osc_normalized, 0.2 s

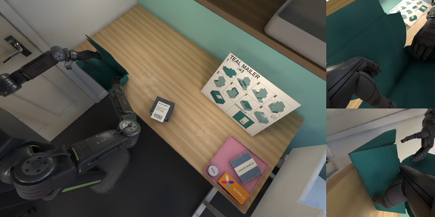R 558 19 823, 58 1 -81, 16 98 13, 11, tips 12 27 105, 18 52 105, 4 51 105, -10 50 102, -23 52 92. L 566 199 911, 23 -23 -94, -78 53 -32, 70, tips 13 2 105, 18 -81 105, 3 -81 105, -11 -81 102, -23 -79 90. Base. Camera 273 -484 1736, 29 18 -94, 53 -85 1

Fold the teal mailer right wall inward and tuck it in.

[0.000, 0.000, 0.000, 0.000, 0.000, 0.000, 0.75, 0.000, 0.000, 0.000, 0.000, 0.000, 0.000, 0.000, 0.000, 0.000, 0.000, 0.000, 0.000, 0.000, 0.000, 0.000, 0.025, 0.017, 0.026, -0.084, -0.092, 0.199, -0.74, 0.000, 0.000, 0.000, 0.000, 0.000, 0.000, 0.000, 0.000, 0.000, 0.000, 0.000, 0.000, 0.000, 0.000, 0.000, 0.000, 0.000, 0.000]
